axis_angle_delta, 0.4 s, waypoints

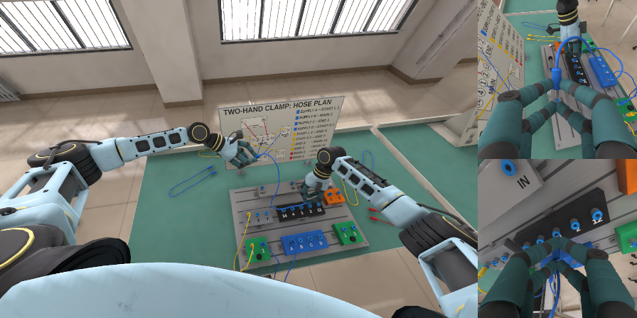R 445 -226 117, -31 6 -95, -18 -98 0, 0, tips 19 -2 130, 19 7 132, -19 5 132, -19 -6 132. L 483 34 277, 12 -79 -60, -99 -15 0, 6, tips 18 10 130, 19 -12 130, -19 -6 130, -19 4 130. Base. Camera 127 13 765, 58 11 -81, 18 -98 0

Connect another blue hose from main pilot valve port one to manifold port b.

right position: 0.0 0.1 -0.1; rotation: -0.02 -0.98 0.22 0.4; thumb: 0.0 1.7 -0.9; index: 0.0 -2.8 -1.7; middle: 0.0 -2.6 -1.6; ring: 0.0 2.7 -1.6
left position: -0.1 0.0 0.0; rotation: 0.61 -0.22 -0.76 0.5; gripper: 0.0; thumb: 0.0 -1.7 -0.8; index: 0.0 2.6 -1.4; middle: 0.0 2.5 -1.6; ring: 0.0 -2.5 -1.7
base: 0.0 0.0 0.0
